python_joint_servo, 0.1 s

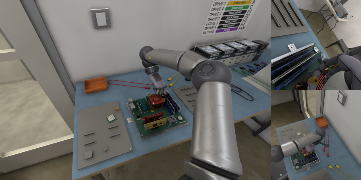R joints 130 44 30 68 130 113 3, 440 -358 59, 0 0 -100, -100 -2 0, 4, tips 15 26 90, 17 49 92, 6 38 53, -8 36 47. Torso joints 653. Base. Head -30 42. Camera 123 -44 477, 64 -37 -67, -50 -87 0
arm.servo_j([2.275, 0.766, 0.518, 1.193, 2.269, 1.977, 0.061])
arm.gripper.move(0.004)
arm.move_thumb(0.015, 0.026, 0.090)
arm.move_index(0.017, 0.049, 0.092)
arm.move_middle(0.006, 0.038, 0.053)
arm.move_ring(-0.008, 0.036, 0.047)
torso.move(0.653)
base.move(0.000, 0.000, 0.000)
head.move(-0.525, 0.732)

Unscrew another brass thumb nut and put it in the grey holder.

arm.servo_j([2.395, 0.781, 0.495, 1.457, 1.976, 1.886, -0.351])
arm.gripper.move(0.000)
arm.move_thumb(0.016, 0.034, 0.087)
arm.move_index(0.018, 0.040, 0.087)
arm.move_ring(-0.008, 0.035, 0.048)
head.move(-0.527, 0.732)
